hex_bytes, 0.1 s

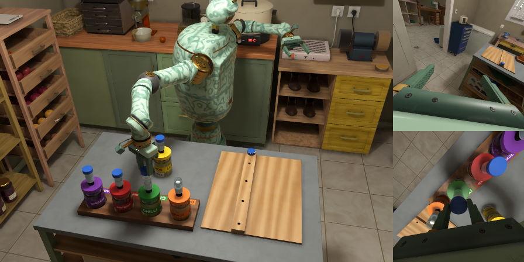R -218 882 1010, -2 100 0, -74 -2 67, 39. L 559 859 1959, 27 34 -90, -96 -1 -29, 110. Base. Camera 1125, -2 58 82, 100 3 0

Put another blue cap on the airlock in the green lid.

7F580083781B7E27FFFFF800800800800800800000800800800
